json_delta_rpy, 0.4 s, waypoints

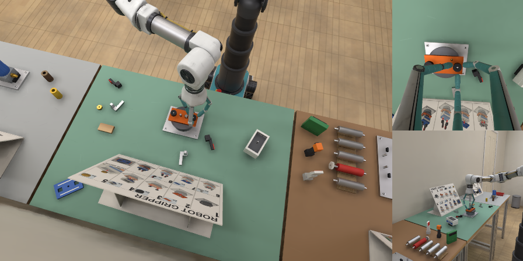R 546 -94 85, 0 0 -100, 42 91 0, 31, tips 0 -22 200, 19 11 199, -19 11 200. Base. Camera 924 12 875, -38 -9 -92, -29 96 2

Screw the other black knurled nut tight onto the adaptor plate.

{"arm": {"position": {"x": 0.1, "y": 0.3, "z": -0.5}, "rotation": {"roll": 0.2, "pitch": 0.0, "yaw": 61.4}, "thumb": {"thumb_x": 0.0, "thumb_y": -0.1, "thumb_z": 0.0}, "index": {"index_x": 0.1, "index_y": 0.0, "index_z": -0.1}, "middle": {"middle_x": -0.6, "middle_y": 0.3, "middle_z": -0.7}}, "base": {"forward": 0.1, "left": -0.1, "turn_left": 0.0}}
